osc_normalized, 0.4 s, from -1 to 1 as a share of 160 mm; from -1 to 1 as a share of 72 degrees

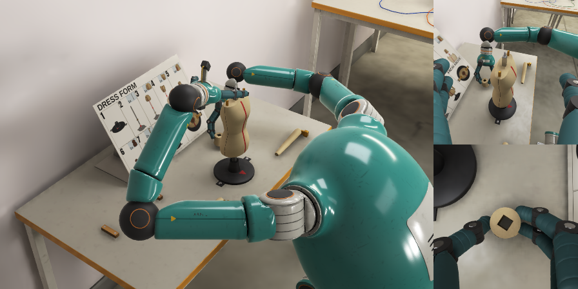R 585 -231 763, -5 54 -84, 100 8 -1, 27, tips 0 -24 145, 12 19 146, -12 21 147. L 431 0 1130, 19 -90 -39, -98 -20 -1, 126, tips 0 75 145, 12 -74 147, -12 -74 147. Base. Camera -293 1075 1915, 45 -66 -60, -83 -56 0

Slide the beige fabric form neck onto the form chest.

[-0.017, 0.007, 0.498, -0.001, -0.001, -0.144, 0.81, 0.000, 0.015, -0.004, 0.000, -0.008, -0.004, 0.000, -0.013, -0.007, 0.000, 0.000, 0.000, 0.000, 0.000, 0.000, -1.00, 0.000, 0.000, 0.000, 0.000, 0.000, 0.000, 0.000, 0.000, 0.000, 0.000, 0.000, 0.000]
